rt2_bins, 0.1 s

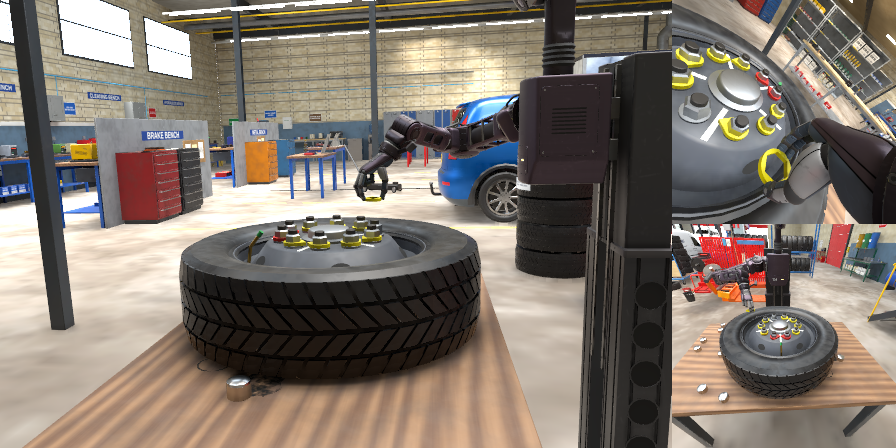R 473 -187 286, 1 0 -100, 95 31 1, 37, tips 13 13 105, 20 64 105, 5 63 105, -8 35 48, -18 35 44. Base. Camera 328 1260 463, 17 -97 -17, -99 -16 -3

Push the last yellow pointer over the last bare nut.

0 126 143 128 128 130 139 184 128 128 128 128 128 128 128 128 128 128 128 128 128 128 128 128 128 128
